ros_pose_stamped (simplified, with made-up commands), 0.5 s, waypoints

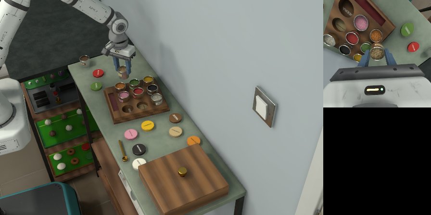R 585 87 112, 1 0 -100, -68 73 0, 43. Base. Camera 319 -1281 1186, 22 70 -68, 94 -33 -4
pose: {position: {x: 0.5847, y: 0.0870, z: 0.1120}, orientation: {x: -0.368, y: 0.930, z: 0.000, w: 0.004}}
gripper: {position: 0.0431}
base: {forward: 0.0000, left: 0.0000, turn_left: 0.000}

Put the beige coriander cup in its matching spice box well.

pose: {position: {x: 0.6155, y: -0.0615, z: 0.1006}, orientation: {x: -0.368, y: 0.930, z: -0.002, w: 0.004}}
gripper: {position: 0.0325}
